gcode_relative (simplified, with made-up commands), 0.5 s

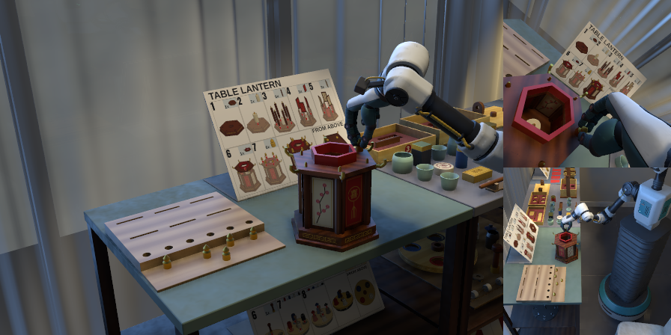R 445 -397 199, 5 -9 -100, 76 -64 9, 4, tips 15 37 124, 24 56 125, 7 56 125, -10 43 56, -22 41 51. Base. Camera 282 829 611, 30 -88 -36, -95 -31 -5

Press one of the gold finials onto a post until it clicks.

G91 G1 X-0.1 Y-1.1 Z5.5 A0.0 B-0.2 C0.0 S0.0
M100 (thumb) -0.2 -5.0 2.0
M100 (index) 0.0 2.7 0.9
M100 (middle) 0.0 2.1 1.0
M100 (ring) 0.1 -1.1 1.1
M100 (little) 0.8 0.0 2.1
